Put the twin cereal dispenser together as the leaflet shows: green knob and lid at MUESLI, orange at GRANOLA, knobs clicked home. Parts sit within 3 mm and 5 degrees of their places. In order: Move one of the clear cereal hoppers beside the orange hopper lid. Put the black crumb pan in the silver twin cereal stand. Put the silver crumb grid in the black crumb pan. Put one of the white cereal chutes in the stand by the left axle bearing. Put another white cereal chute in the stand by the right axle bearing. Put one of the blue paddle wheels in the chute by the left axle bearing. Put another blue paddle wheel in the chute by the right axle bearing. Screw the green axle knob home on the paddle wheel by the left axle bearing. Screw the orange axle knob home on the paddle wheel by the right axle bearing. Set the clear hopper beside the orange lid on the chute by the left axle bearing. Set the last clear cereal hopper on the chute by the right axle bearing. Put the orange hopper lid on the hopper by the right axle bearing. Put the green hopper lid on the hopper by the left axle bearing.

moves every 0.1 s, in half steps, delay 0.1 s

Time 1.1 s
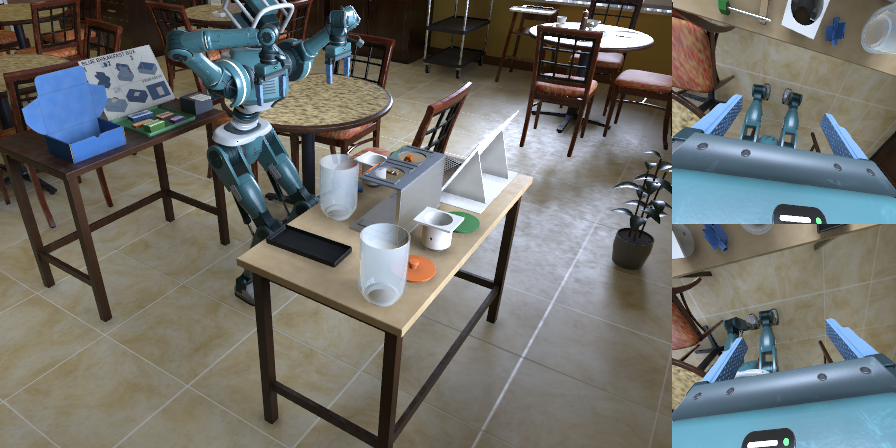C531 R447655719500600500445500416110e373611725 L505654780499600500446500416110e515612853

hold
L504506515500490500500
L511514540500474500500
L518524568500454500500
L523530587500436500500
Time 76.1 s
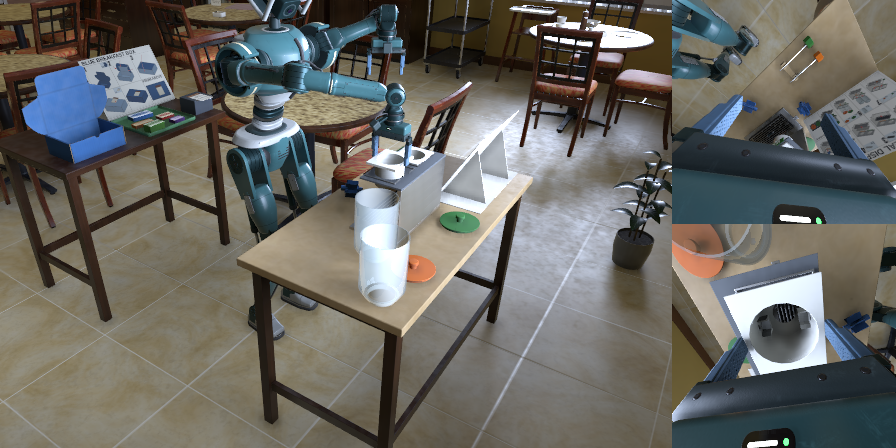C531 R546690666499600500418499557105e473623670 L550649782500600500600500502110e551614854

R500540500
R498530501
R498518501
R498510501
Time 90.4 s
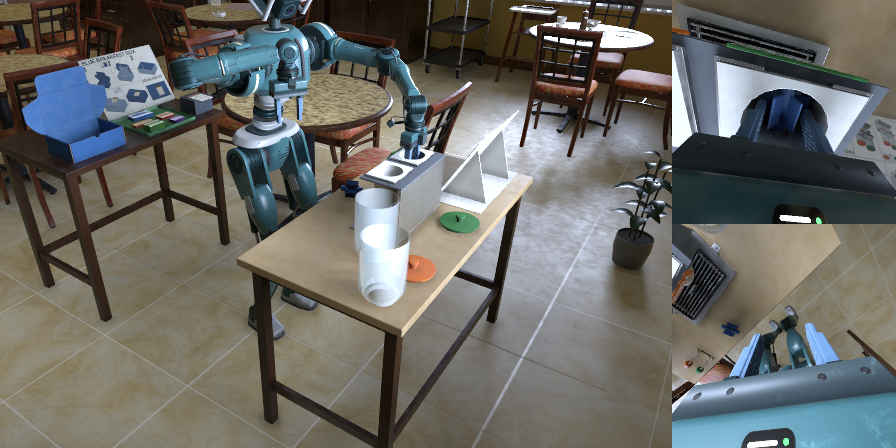C531 R465655671500600500410500457058e394613651 L570707701499600500556500583049e551635771

hold
R507510509 L500488500
R523526523 L500464500
R538546539500494500500 L501442502
R552564553500488500500 L501432502
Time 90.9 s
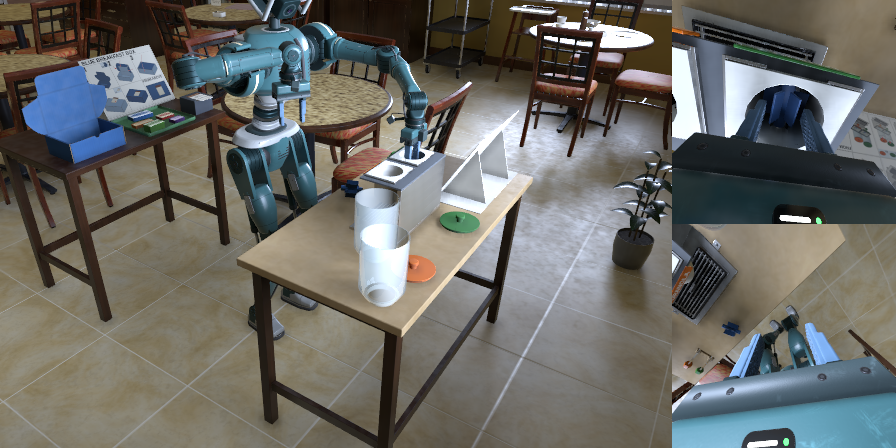C531 R469660675500600500410500456058e399612650 L570700701499600500556500583049e552631772

R561576564500480500500e593484488 L499436511
R566580567502472499500e606488492 L491452527
R567582569502466499500e616500498 L482470555501496502500
R567584572502464499500e621512504 L472486586504490505500
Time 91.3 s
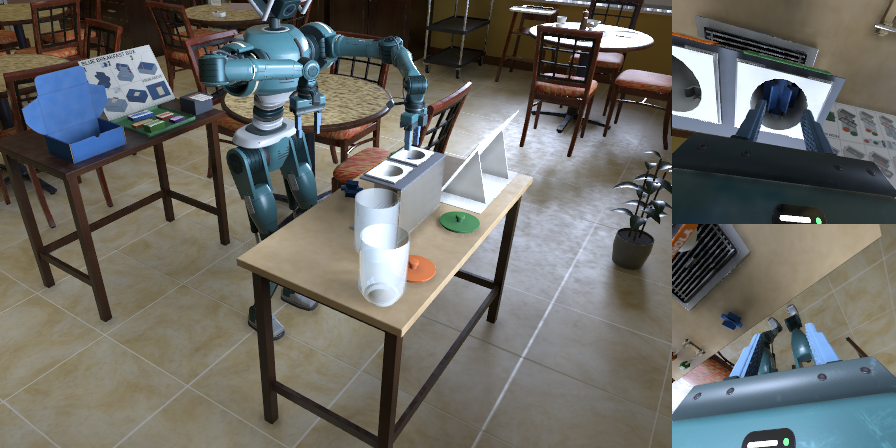C531 R483677689499600500420499440058e421610648 L568690707499600500555500583049e556624780

R566584570500460497500e622522513 L465502607505480509500e535478599
R566582570500458497500e619530521 L459516616506470513500
R567584569502456499500e619540531 L455534617507462515500
R568584566500458500500 L456554612508456517500
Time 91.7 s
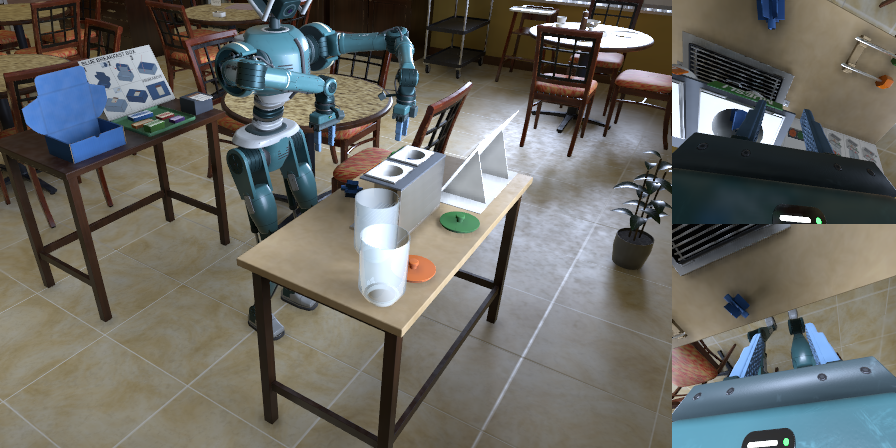C531 R496695703499600500441500419058e447616653 L559692730492600502538501593049e563622802

R567586565499460498500 L460572601506454521500
R567586565500462497500 L465586591506450523500
R565588563500466497500 L472594584504448525500
R562586558500470497500 L479598580501448524500
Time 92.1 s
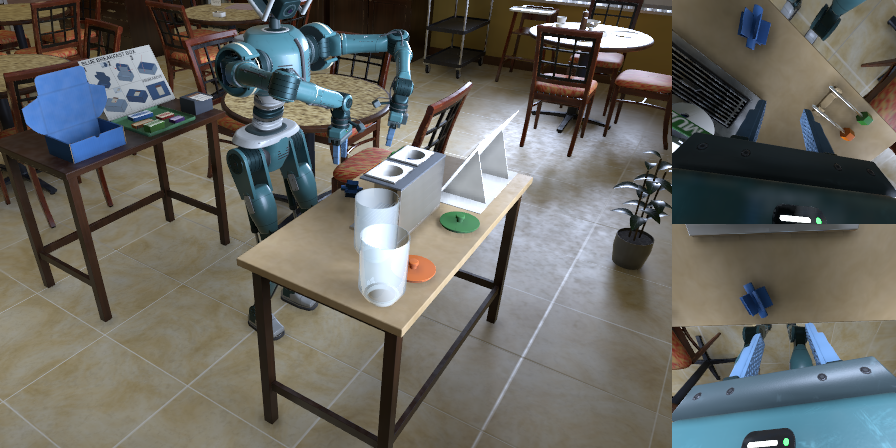C531 R510713717499600500465499406058e468628664 L552709750476597500502500600049e564630820

R550578547500478497500 L489594580499448521500
R535562531500488500500 L500588584497446522500
R521542517500494500500 L514574591495446522500
R511522507 L525560600492448522500
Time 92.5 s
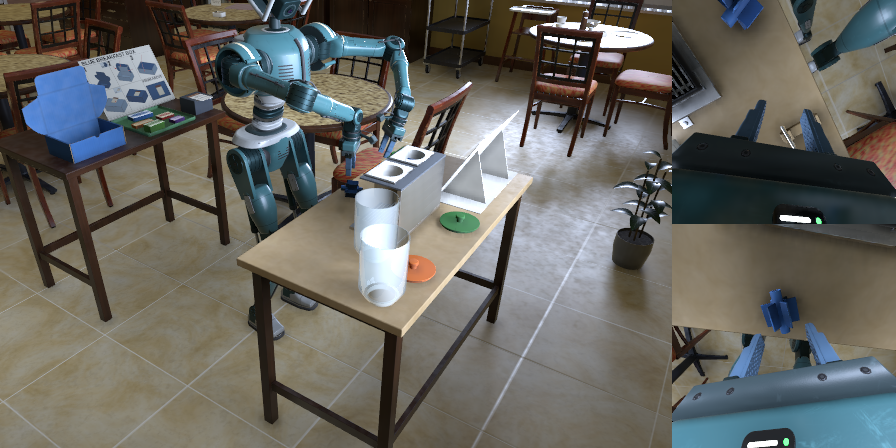C531 R518727725499600500476500403058e476638673 L551728767463592486464500593049e560640839

R504508502 L535544605489448519500
R502502499 L542530607490450516500
L549518610490454516500
L553508611488458514500
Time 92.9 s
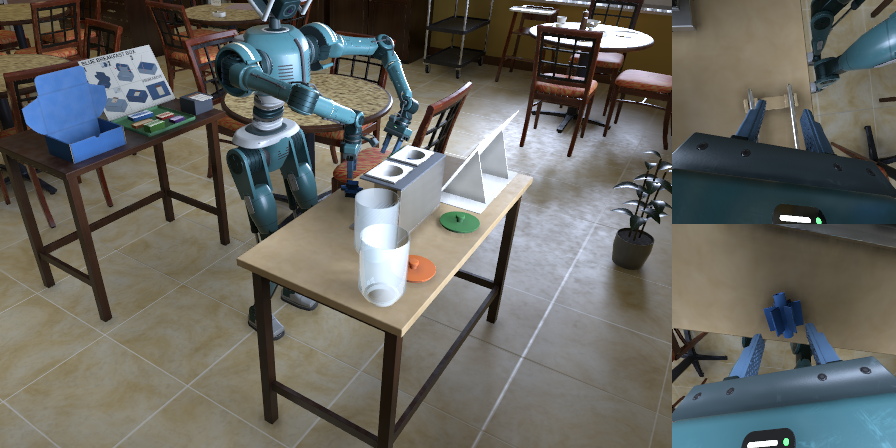C531 R518728725499600500476500403058e477639674 L559735790460585464433500574049e550641858

L553504609489462512500
L552502604492466509500
L544504588492474506500
L531510565495486504500
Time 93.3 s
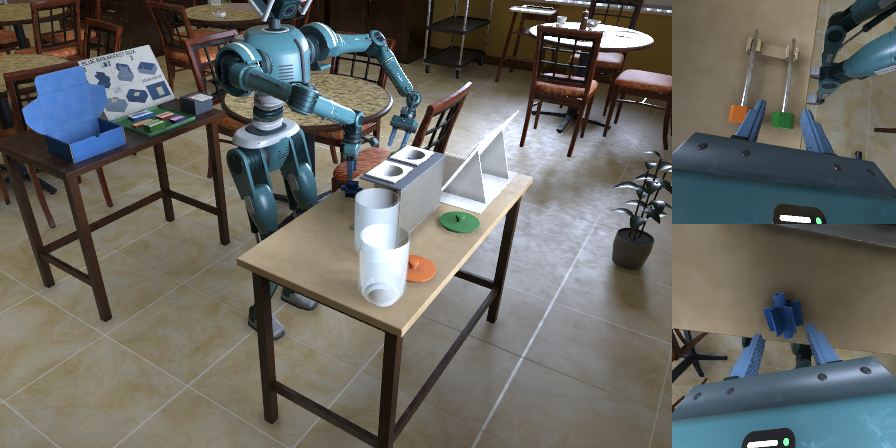C531 R518728725499600500476500403058e477639674 L570735812466579449417499555049e543639867

L517512538
L507506515
hold
hold
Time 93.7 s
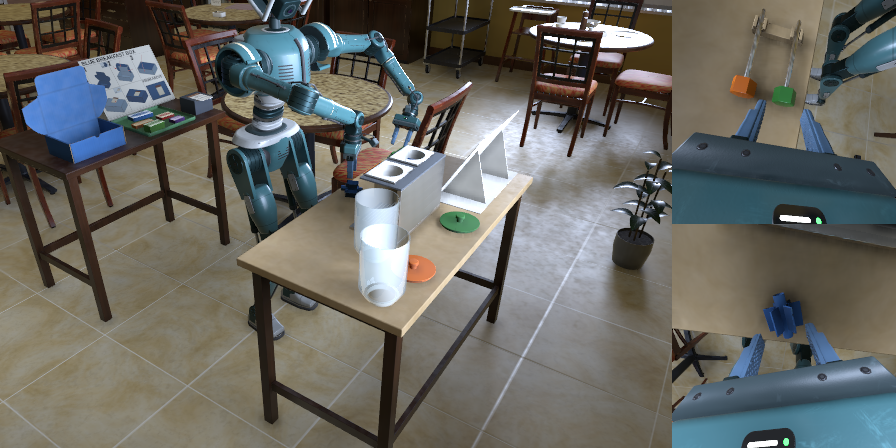C531 R518728725499600500476500403058e477639674 L572736817466578448416499554049e543640867

R503516500499500498500
R504534499
R502544499
R502544499
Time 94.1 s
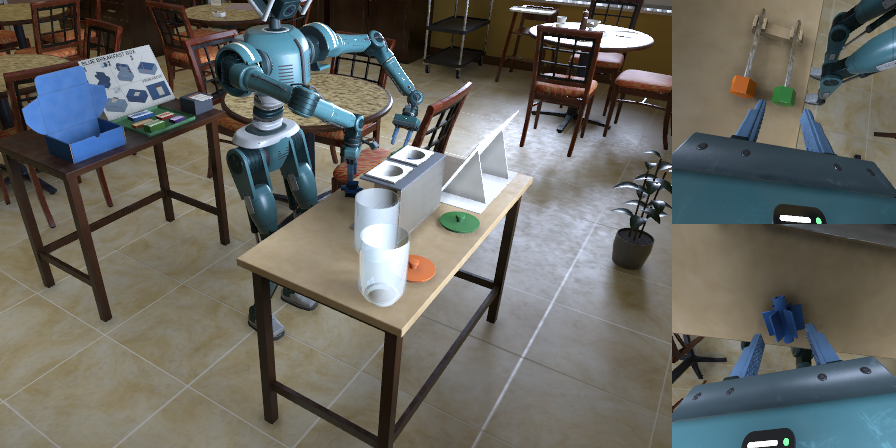C531 R519734724500600499476499403058e477642675 L572737817466578448416499554049e543640867

R500538500
R500532500
R500520500
hold
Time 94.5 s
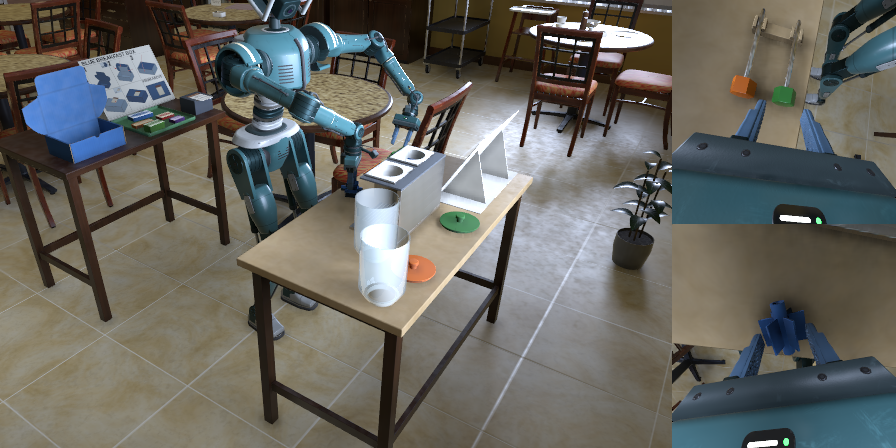C531 R519740724500600499476499403058e477647676 L572736817466578448416499554049e543640867

hold
hold
R500498500500500500460
R500498500500500500460
R500500500500500500460
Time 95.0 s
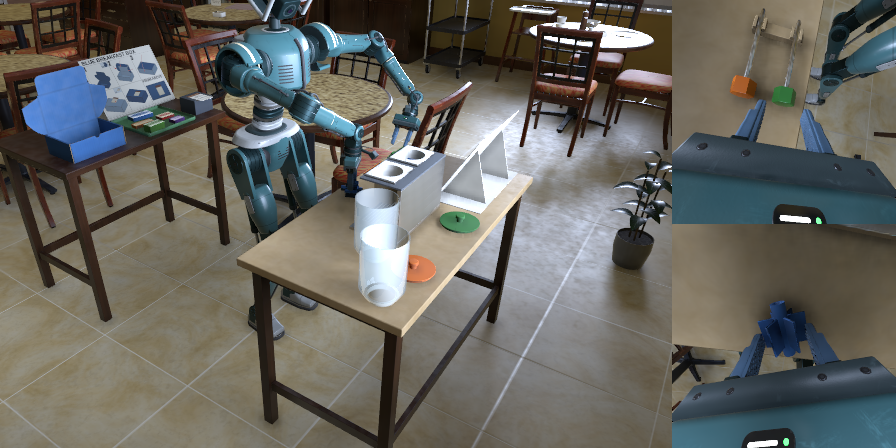C531 R519740724500600499476499403048e477647676 L572736817466578448416499554049e543640867

R500500500500500500460
R500500500500500500464
hold
R500490500
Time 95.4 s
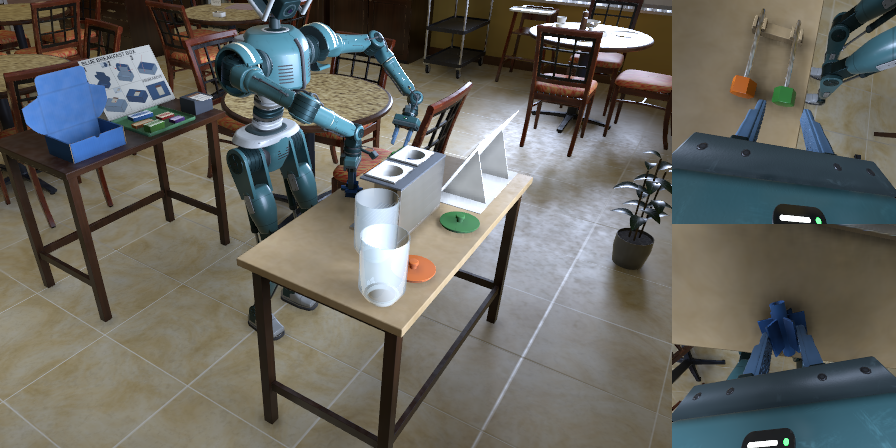C531 R519740724500600499476499403034e477647676 L572736817466578448416499554049e543640867

R500470500e499476493
R502448493e497460487
R503436485 L500500500500498500500
R506424472500502500500
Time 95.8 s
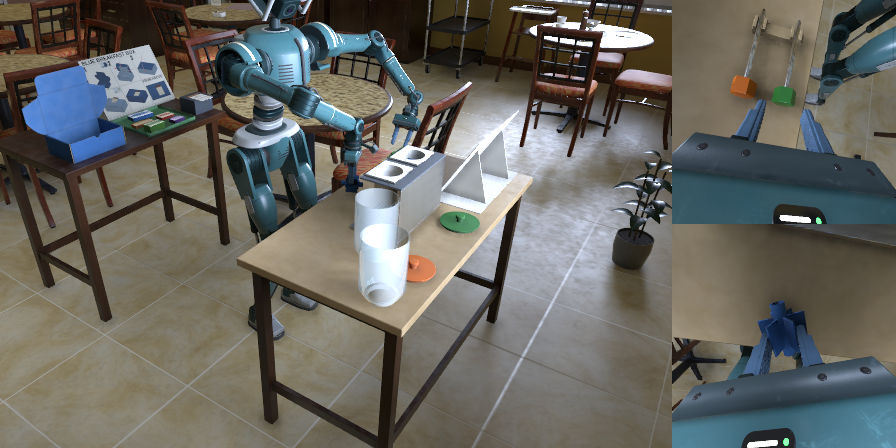C531 R519729722500600499476499403034e477640674 L572736817466578448415499553049e543640867

R507410461500504500500
R510398451500508500500
R512396447500512500500
R515396442501514502500
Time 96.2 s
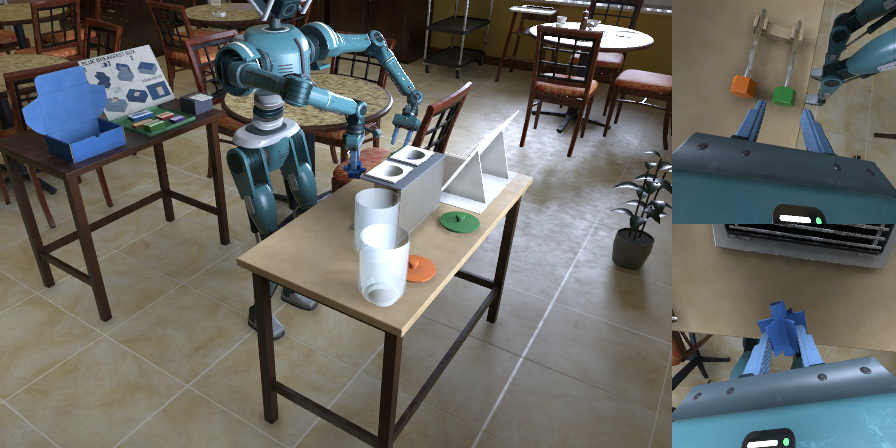C531 R521710714501600500470500404034e470628666 L572736817466578448415499553049e543640867

R517398438501516502500
R522402434500516500500
R528408429500518500500
R533418423498518501500e485462497
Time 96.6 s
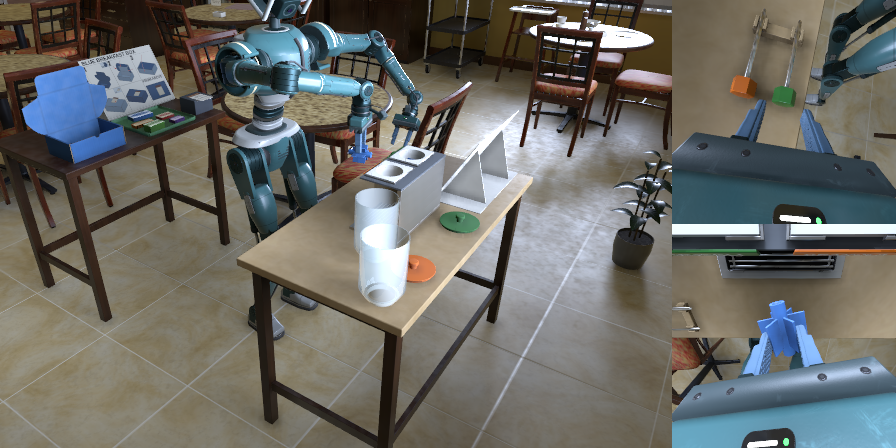C531 R526689700501600501459501409034e463618662 L572736817466578448415499553049e543640867

R541426414498518501500e491468502
R550444409500516500500
R559462404500516500500
R562484408499514498500
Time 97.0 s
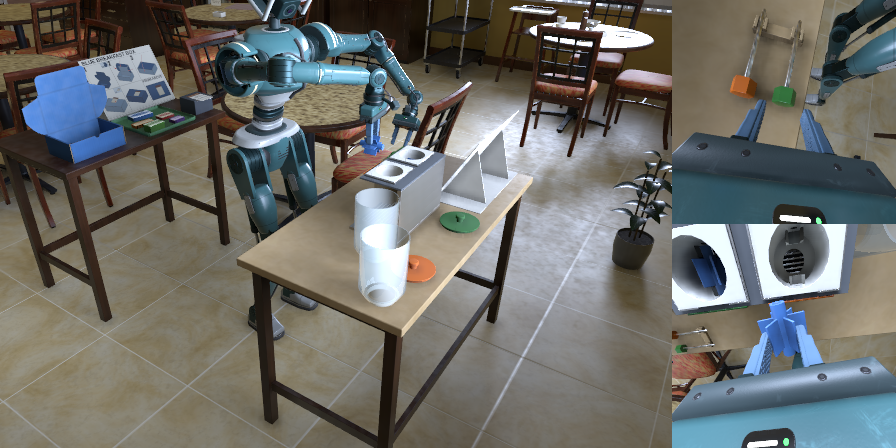C531 R536677681500600501448501414034e464615663 L572736817467578448415499553049e543640867

R558504416499512498500
R546524436499508498500
R529534459497506500500
R515534480
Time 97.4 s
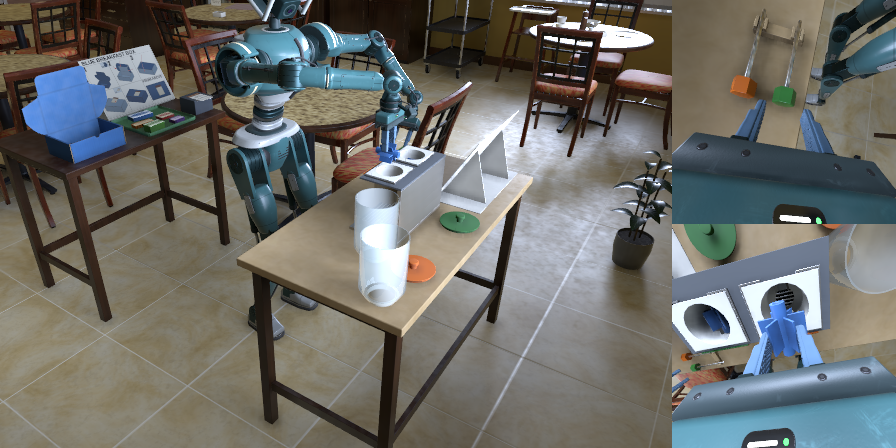C531 R546680667500600501442501418034e471620668 L572736817467578448415499553049e543640867

R507520492
R503508498
hold
hold
hold
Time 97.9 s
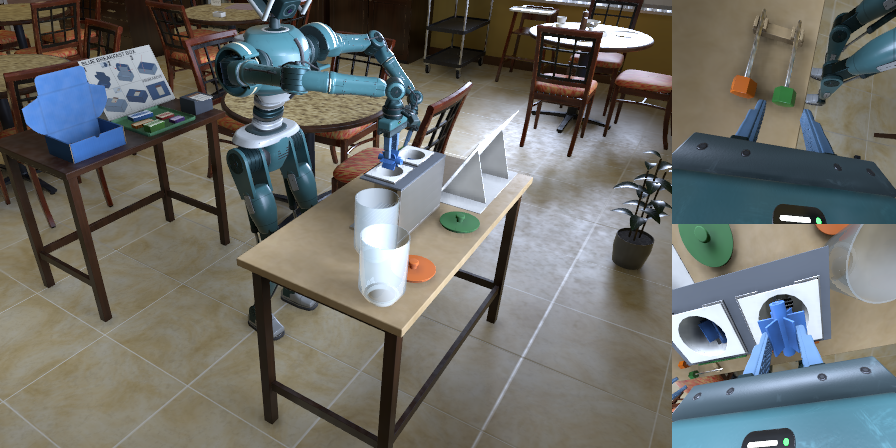C531 R547683666500600500442500418034e472621669 L572736817466578448415499553049e543640867

R498514501
R498526501500502500500
R498538501
R500542500
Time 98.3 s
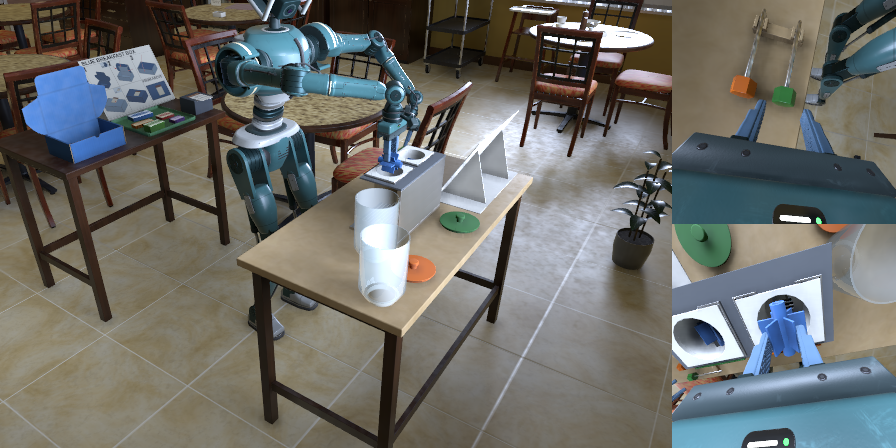C531 R546687667500600500441500419034e472624668 L572736817466578448415499553049e543640867

R500546500
R500548500
R500546500
R500546500
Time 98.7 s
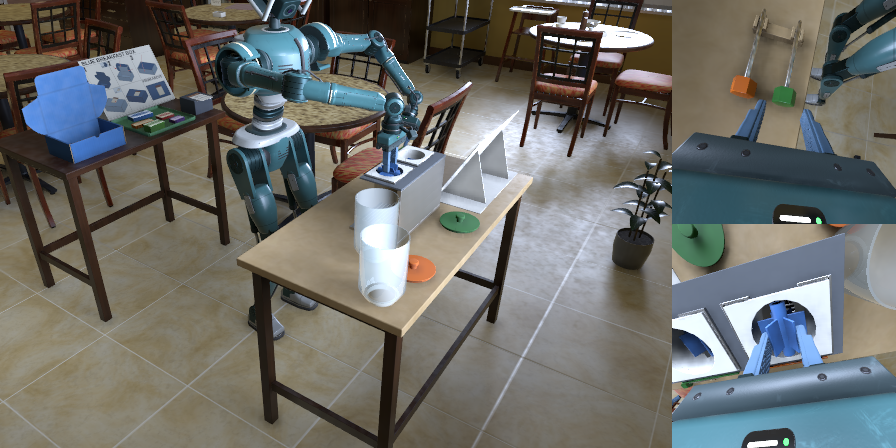C531 R546697666500600500441500419034e473629669 L572736817466578448415499553049e543640867

R500540500
R501536502
R501526502
R500520500
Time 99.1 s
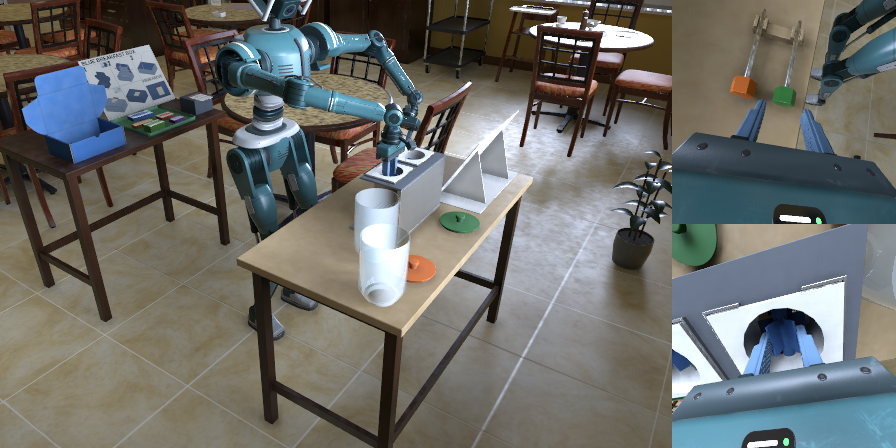C531 R546705667500600500442500419034e474633670 L572736817466578448415499553049e543640867

R500510500
hold
hold
R500502500500500500515
hold
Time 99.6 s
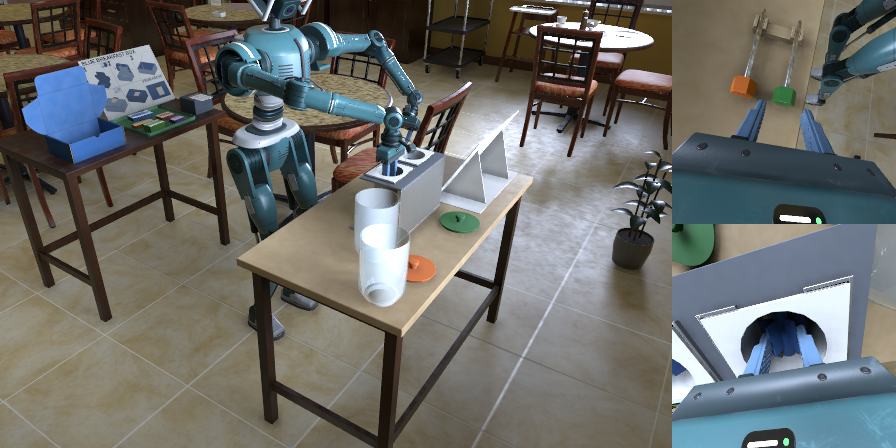C531 R547706666500600500442500419036e474634670 L572736817467578448415499553049e543640867

R500502500
hold
R500488500
R500466500
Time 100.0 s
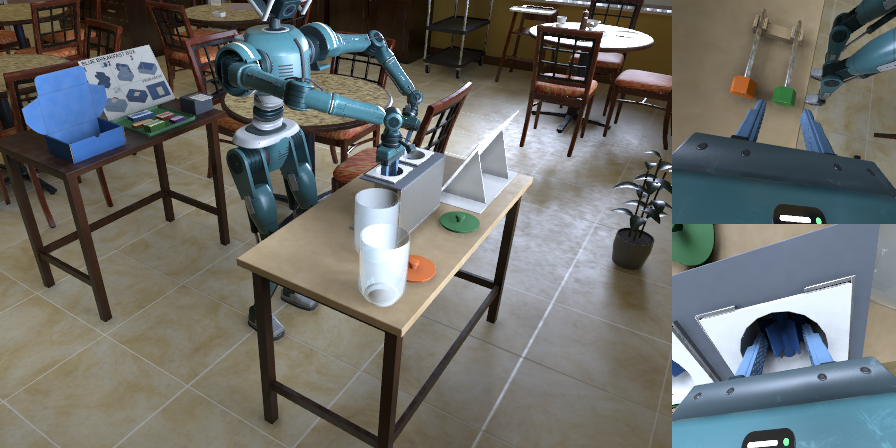C531 R547706667500600500442500419049e474634670 L572736817466578448415499553049e543640867

R500444500
R500432500e491458495
R491434502e487456490
R476446501
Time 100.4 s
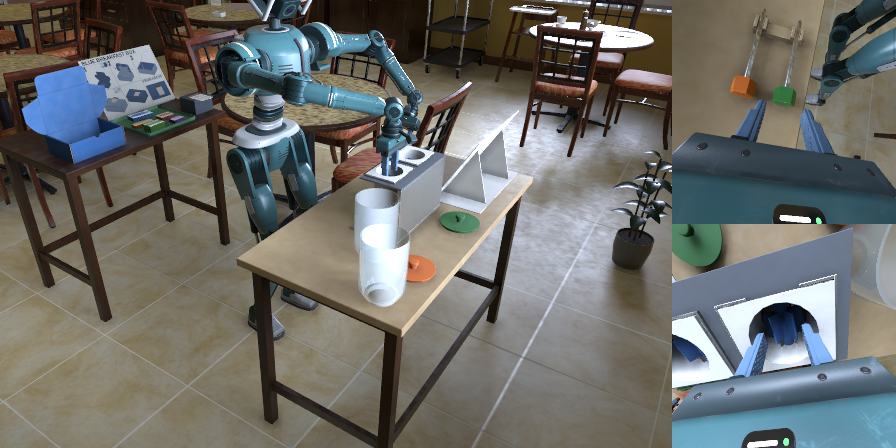C531 R546693667501600500442500419049e472626668 L572736817466578448415499553049e543640867

R450454501
R424452504
R405446506
R393446506
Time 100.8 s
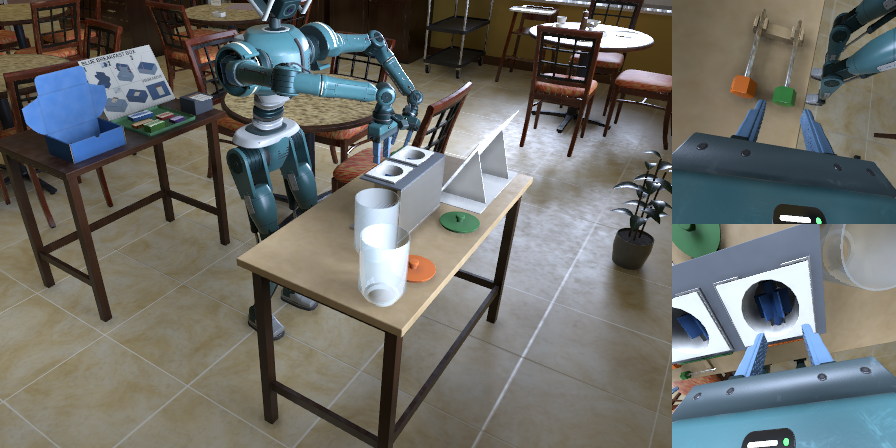C531 R532682668501600500442500419049e458617658 L572736817466578448415499553049e543640867

R385450507
R384452505e391468466
R381454505e390472475
R380456506
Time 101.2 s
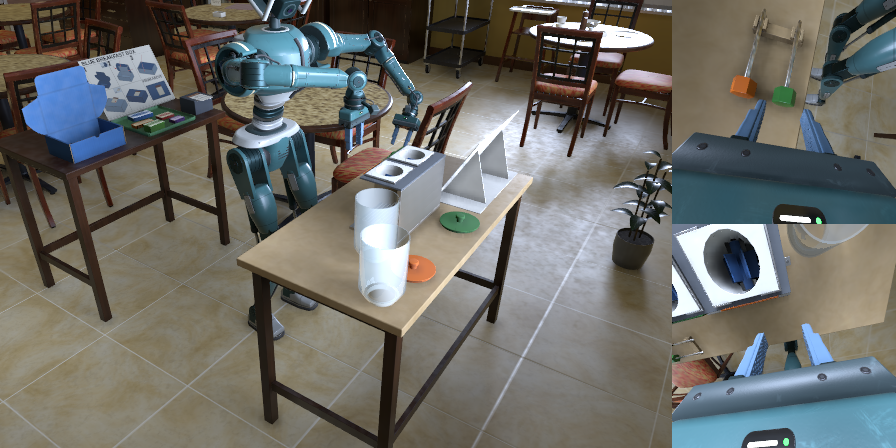C531 R511673669501600500442500419049e435611650 L572737817466578448415499553049e543640867

R381456508
R383456506
R384456505
R387456505
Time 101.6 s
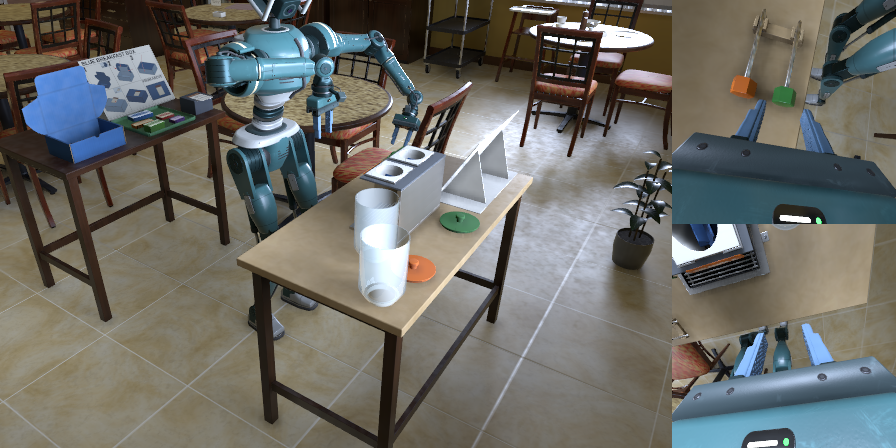C531 R486664670501600500442501419049e411611648 L572736817466578448415499553049e543640867

R400462505
R421470504
R448480503502500503500
R477490500
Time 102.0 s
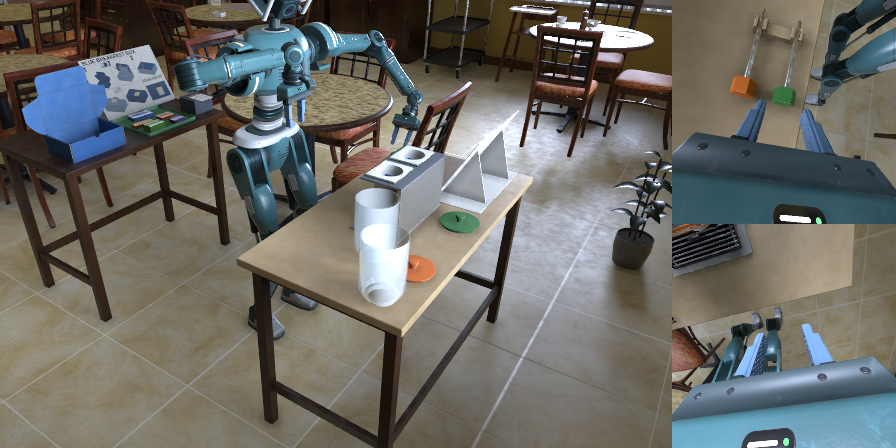C531 R467657671501600500442501419049e395615651 L572736817466578448415499553049e543640867

R494498499
hold
R500500500500500500500
L496508495500502500506
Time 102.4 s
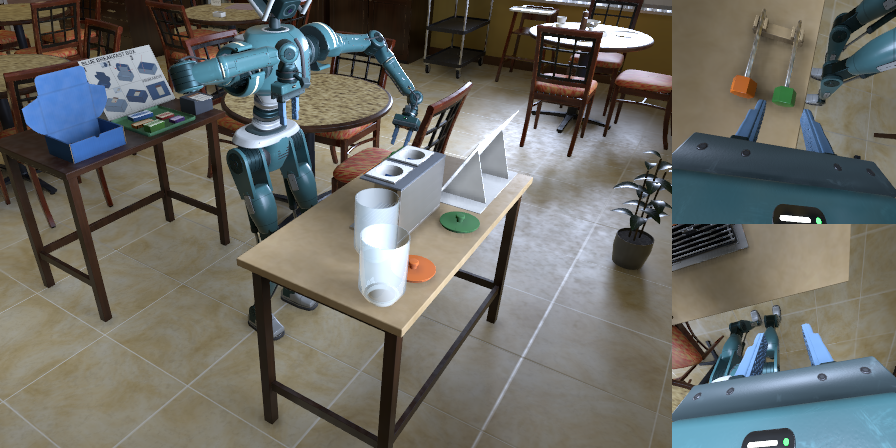C531 R465656671500600501442501419049e394615651 L572736817466578448415499553049e543640867

L489524486
L483538478502502499500
L483542475502502499500e517514476
L484538477
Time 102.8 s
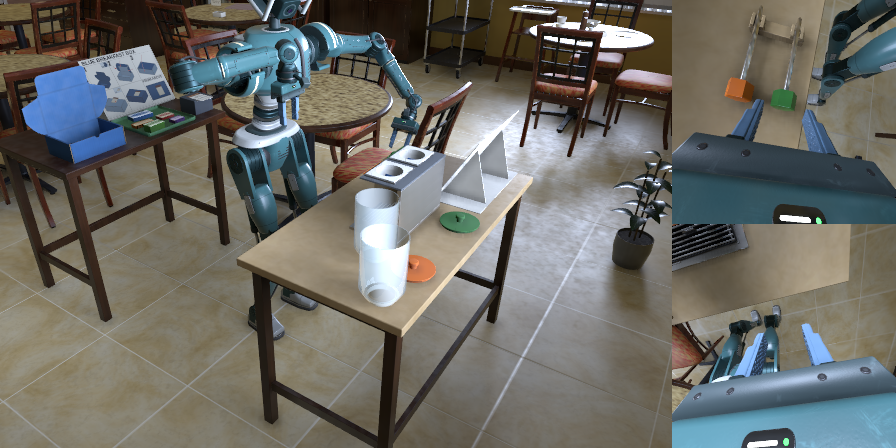C531 R465656671501600501442501419049e394615651 L570742814466579449416499554055e546643864

L487532477
L489524486
L495512494
L499502498
